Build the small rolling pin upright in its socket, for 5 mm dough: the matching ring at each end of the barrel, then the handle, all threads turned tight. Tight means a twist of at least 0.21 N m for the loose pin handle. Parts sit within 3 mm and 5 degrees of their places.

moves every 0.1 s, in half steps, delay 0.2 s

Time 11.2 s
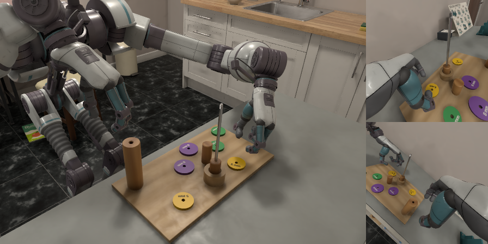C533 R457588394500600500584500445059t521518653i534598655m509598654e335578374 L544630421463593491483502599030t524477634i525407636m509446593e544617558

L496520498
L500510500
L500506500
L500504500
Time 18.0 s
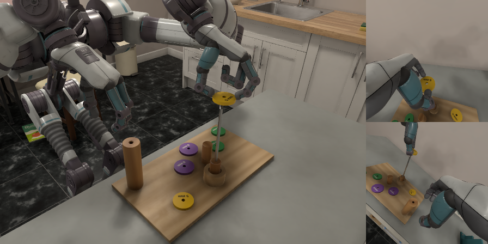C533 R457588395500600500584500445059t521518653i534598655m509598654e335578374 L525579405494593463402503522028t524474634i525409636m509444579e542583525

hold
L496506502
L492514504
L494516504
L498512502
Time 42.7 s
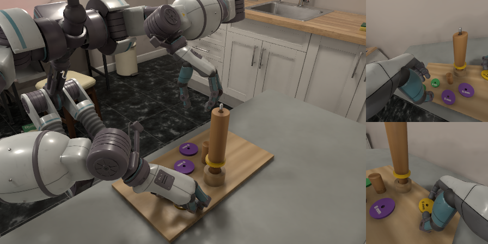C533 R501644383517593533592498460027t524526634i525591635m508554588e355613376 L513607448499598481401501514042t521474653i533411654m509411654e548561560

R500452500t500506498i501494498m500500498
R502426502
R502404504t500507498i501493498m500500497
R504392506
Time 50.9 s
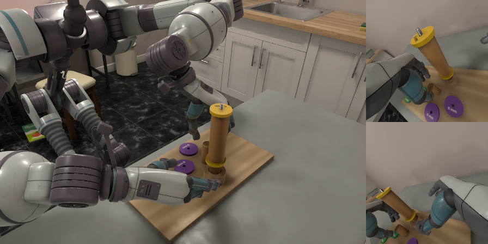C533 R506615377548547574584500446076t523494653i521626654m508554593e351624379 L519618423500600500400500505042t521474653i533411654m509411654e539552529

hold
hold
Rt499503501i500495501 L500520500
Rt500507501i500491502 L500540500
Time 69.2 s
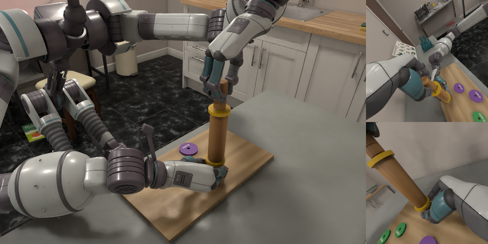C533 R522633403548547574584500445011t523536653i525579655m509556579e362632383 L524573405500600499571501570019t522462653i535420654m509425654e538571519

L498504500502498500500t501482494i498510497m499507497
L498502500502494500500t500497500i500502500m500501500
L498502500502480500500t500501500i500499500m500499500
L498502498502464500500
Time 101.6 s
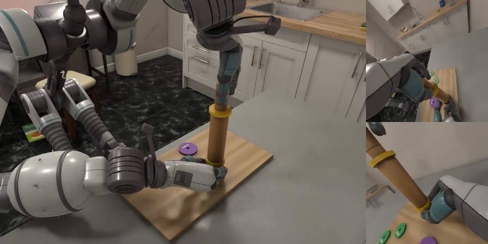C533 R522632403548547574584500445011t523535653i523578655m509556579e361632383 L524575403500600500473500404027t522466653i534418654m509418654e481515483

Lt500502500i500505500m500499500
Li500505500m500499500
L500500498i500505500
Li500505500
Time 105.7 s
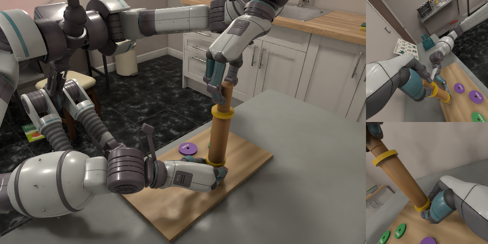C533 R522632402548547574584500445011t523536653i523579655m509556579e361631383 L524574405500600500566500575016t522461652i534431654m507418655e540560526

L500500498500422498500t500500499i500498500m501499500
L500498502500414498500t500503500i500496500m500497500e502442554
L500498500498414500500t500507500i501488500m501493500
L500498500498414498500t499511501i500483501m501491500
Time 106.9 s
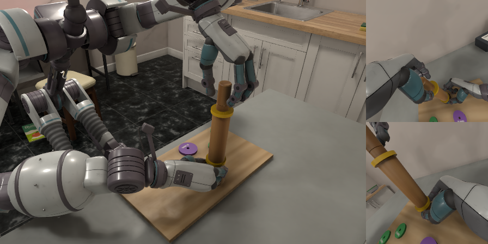C533 R522632403548547574584500446011t521536653i523579655m509556579e362632382 L523575404498600499405498532039t522472653i534413654m509412655e531537523

L500500498504388496500e418460403
L500502498504392498500e400436414
L498500500504398498500e383420421
L498492502504410498500e381428429
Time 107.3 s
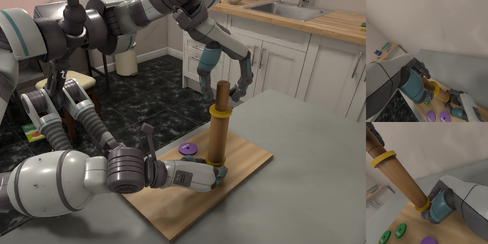C533 R522632403548547574584500446011t521536653i523579655m509556579e361632382 L523575404499600499408499462039t521472653i534413654m509412655e515527504

L500494500502420498500e387450433
Rt503530490i505469488 L502496498502430500500e395472434
L506496496502444500500e407488442
L506496494500462498500e430498451
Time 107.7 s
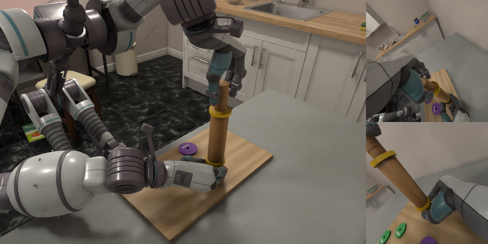C533 R522632403548547574584500446011t521536653i523579655m509556579e362632383 L523575404500600500449499414039t521472653i534413654m509412655e491516490

hold
hold
hold
L502500500500500500500
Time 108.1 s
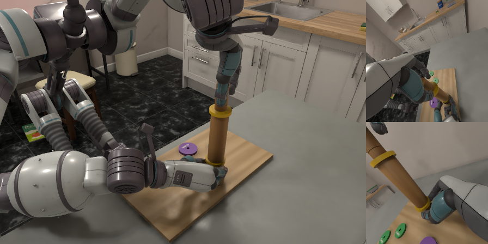C533 R522632403548547574584500446011t521536653i523579655m509556579e362632383 L524575403500600500471500404039t521472653i534413654m509412655e482516484

L500500500t500497500i500502500m500502500
L498500500t500496499i500501500m500502499
L498500502t500499500i500500501m500501500
Lt500499500i499500500m500501500
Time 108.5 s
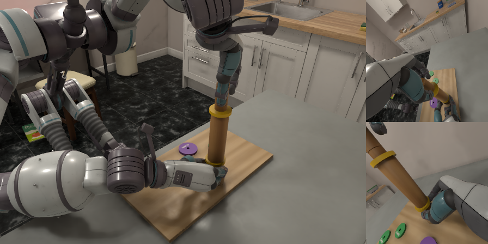C533 R522632403548547574584500445011t521536653i523579655m509556579e362632382 L524575404500600500471500404035t522470653i534414654m509414654e483515485

Lt500494499i499503499m500503499
Lt500500501i500501500m500501500
Lt500501500
L500502500t500501501i501501501m500501501
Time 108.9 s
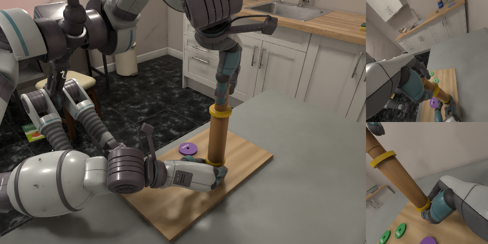C533 R522632403548547574584500445011t521536653i523579655m509556579e362632382 L524574404500600500471500404033t522468653i534414655m509415654e483515485

Lt500495500i500505500m500504500
Lt500495500i500506500m500505500
Lt500495500i500507500m500505500
Lt499500500i500506500m501500500
Li500507500m500499500
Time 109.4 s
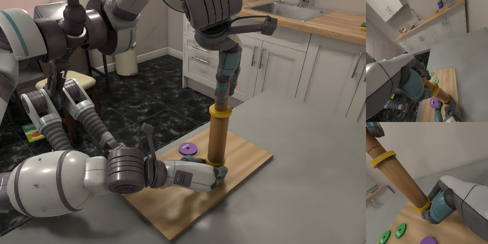C533 R522632403548547574584500445011t521536653i523579655m509556579e361632382 L524575404500600500471500404025t522465653i534419655m509419655e483515485

Lt500496499i500503499m500503499
Lt502484496i499506498m499508498
Lt503478494i498507497m499510497
Lt503477493i498509497m499511496
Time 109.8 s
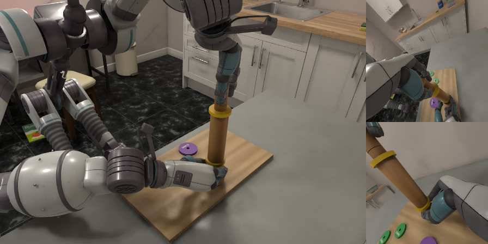C533 R522632403548547574584500445011t521536653i523579655m509556579e361632382 L524575404500600500471500404022t521465653i534424655m509419655e483515485

L500500500500506500500
L496502500500520500500m500512495e517490517
L496504500500544502500e540484540
Rt504531489 L498506502500572502500t501478492i498510496m500512495e571484565
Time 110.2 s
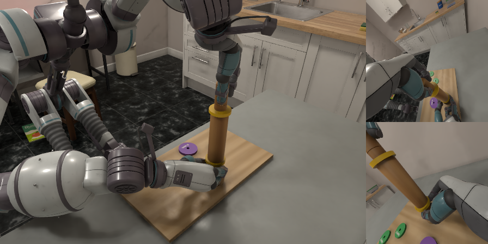C533 R522632403548547574584500446011t521536653i523579655m509556579e361632382 L523575404500600500464500407019t522462653i534425655m508420655e484514487

L500506500500594502500t501475492i498512496m500513495e600498584
L500504500500602502500t501472490i498513495m500515494e608512591
L502504498498602502500t502471489i498514495e606522594
L500506498498602502500e602534594
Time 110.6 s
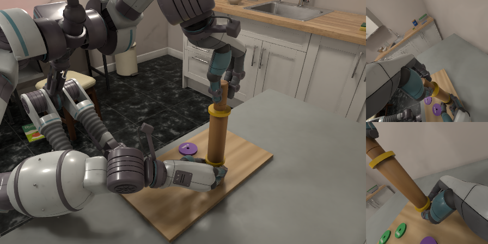C533 R522632403548547574584500445011t521536653i523579655m509556579e361632383 L523575404500600501422500437019t523461653i534425654m509420654e501513502

L500506500498604502500e600546594
L500506502498604502500e602568592
L502506502498594502500e595586578
L504504506498570502500
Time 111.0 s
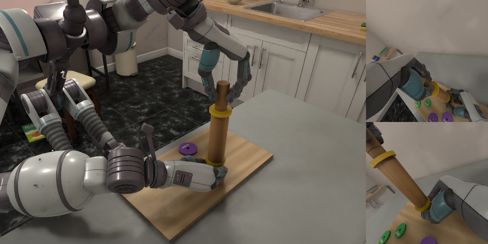C533 R522632403548547574584500445011t522536653i523579655m509556579e361632382 L523575404501600501401500517018t523461653i535425654m509420654e522522521

L502506506498560502500
L498506502500576504500
L502506502500592504500e547556562
L506506502498596504500
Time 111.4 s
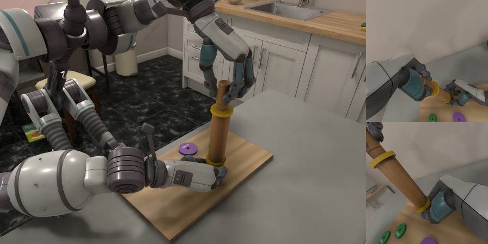C533 R522632403548547574584500445011t522536653i523579655m509556579e362632382 L523574405501600501424500565018t523461653i535425654m509420654e534534533

L504506500498592504500
L500506498500582502500t500471489i497513495m499516493e525558515
L500506498500570502500
L500506498500552504500
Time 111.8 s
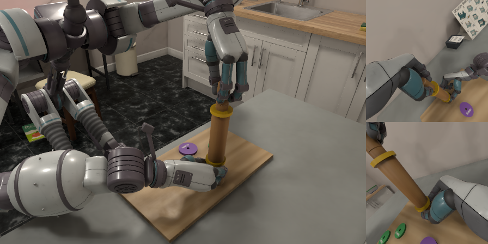C533 R522632403549547574584500445011t522536653i523579655m509556579e361631382 L523574405501600500479500598018t524461653i535425654m509420654e541546540

L502506500500536504500t498472489m500515494
L502504500500520502500
hold
Lt496472490
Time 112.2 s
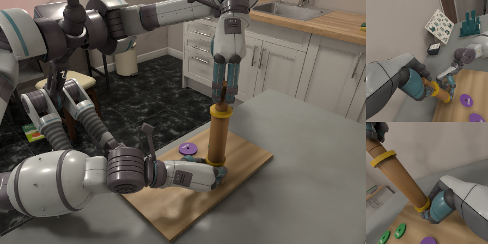C533 R522632403549547574583500445011t523536653i523578655m509556579e361631382 L523574405500600499507500600018t526461653i534424654m508421654e542552539

hold
hold
L500504498500510500500t495472489
L500502498500520500500e500506492
L500502500502522502500
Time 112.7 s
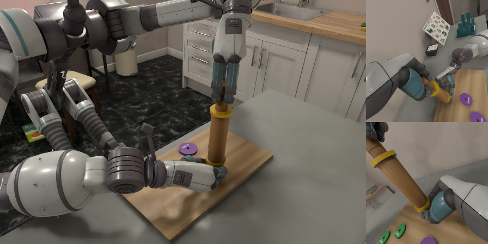C533 R522632403549547574583500445011t523536653i523579655m509556579e361631382 L523574405500600499509500600018t526461653i534424654m509421654e542553538

L500502500502520502500t494472489
L500502500500514500500
hold
hold
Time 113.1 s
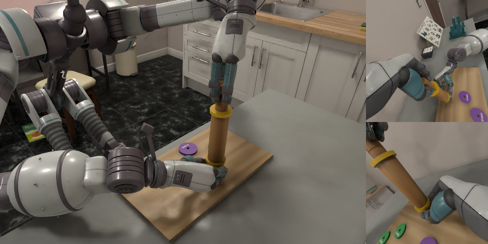C533 R522632403549547574583500445011t523535653i523578655m509556579e361631383 L523574405500600500522500598018t525461653i534424654m509421654e542554537

Lt493472489
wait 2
Rt500516496i502485496 Lt496486496i499507498m500508497
Rt499500500i500499500 Lt501500500i500500501m500501500
Rt500499500i500501500 Lt500501500i500499500m500499500
hold
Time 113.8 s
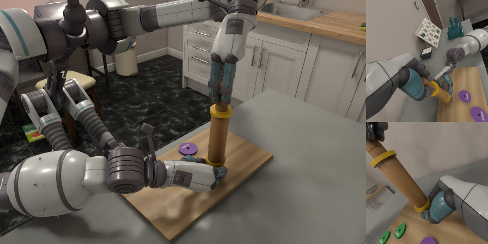C533 R522632403549547574583500445012t523535653i523579655m509556579e361631383 L523574405500600500522500598019t525461653i535424654m508421654e542554537

Rt500500499i500500499 Lt499500499i500499499m500499499
Rt500499500i500500499 Li500499500m500499500
Rt500496500i499504500m500500501 Lt499504500i500494500m500495500
Rt499492500i499509500m500499506 Lt497509500i500488500m500490500
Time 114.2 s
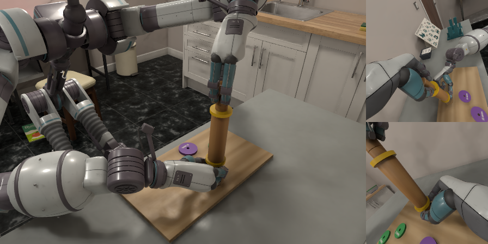C533 R522632403548547574584500445015t523533653i523581655m509556579e361631383 L523575405500600500523500597023t526464653i535422654m508419654e542554537

Rt499491500i499511500m500498509 Lt496512500i499488500m500489500
Rt499493500i499509500m500498509 Lt497508500m500494500
Ri499504500m500500507 Lm501499500
Rm500501505
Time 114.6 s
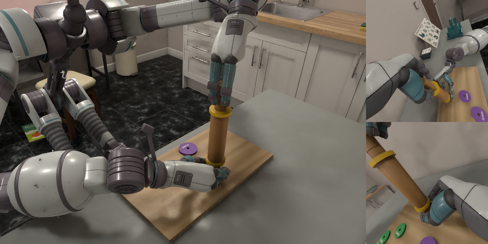C533 R522632403548547574584500445027t522525653i522591655m509554586e361631383 L523575405500600500523500597043t523473653i534411654m508408654e542554537

hold
hold
Lt499499500
Rm500500501
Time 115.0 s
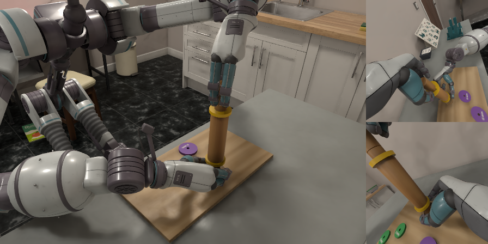C533 R522632403548547574584500445031t522522653i522593655m509554593e361631383 L523575405500600500523500597045t521475653i534409654m509409654e542554537

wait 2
R494500490 L500488500
R485500477 L500468500
R474500461 L500444500
R464500447 L498428500e486462489
R459492438 L499422514e488460503
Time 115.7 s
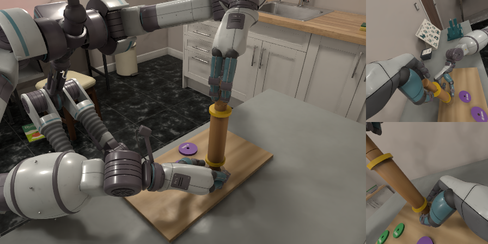C533 R518633397548547574584500445031t522522653i522593655m509554593e359631382 L524567405500600500523500597045t521474653i534409654m509409654e541552536

R459480438 L502428538e495464522
R463464442 L505438560
R468452451 L505450574
R470446455 L503460578
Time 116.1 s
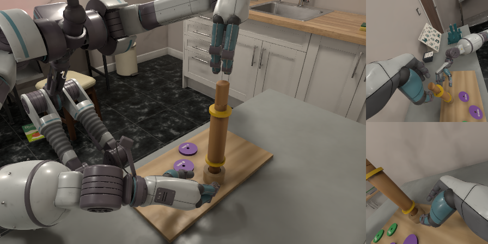C533 R510627384548547574584500445031t522522653i522593655m509554593e353629381 L524552414500600500523500597045t521474653i534409654m509409654e540545540

R474448463 L503466576
R481454471 L503474566e508494554
R487464481 L502482548e504492540
R493480488 L501490528
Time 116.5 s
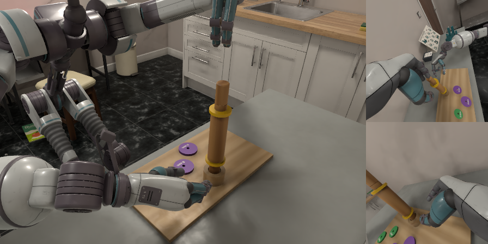C533 R505618377548547574584500445031t522522653i522593655m509554593e350624380 L524546428501600499523500597045t521474653i534409654m509409654e542543552

R498496494
hold
hold
hold
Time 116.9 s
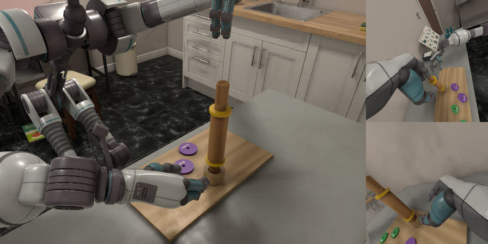C533 R504615375548547574584500445031t522522653i522593655m509554593e350623379 L524545431500600500523500597045t521474653i534409654m509409654e542543555

hold
hold
L500500500
hold
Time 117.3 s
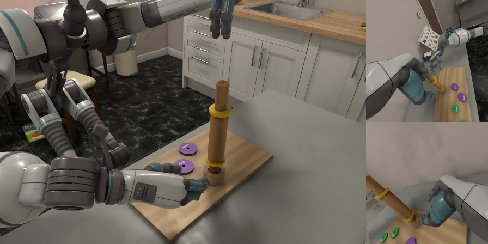C533 R504615375548547574584500445031t522522653i522593655m509554593e350623379 L524545431500600500523500597045t521474653i534409654m509409654e542543555

hold
hold
hold
hold
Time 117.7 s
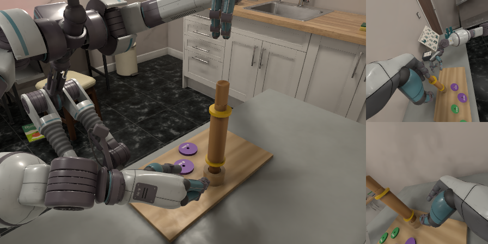C533 R504615375548547574584500445031t522522653i522593655m509554593e350623379 L524545431500600500523500597045t521474653i534409654m509409654e542543555

hold
hold
hold
hold
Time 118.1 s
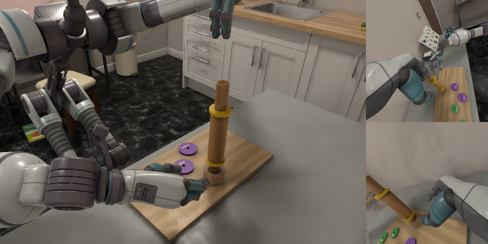C533 R504615375548547574584500445031t522522653i522593655m509554593e350623379 L524545431500600500523500597045t521474653i534409654m509409654e542543555

done
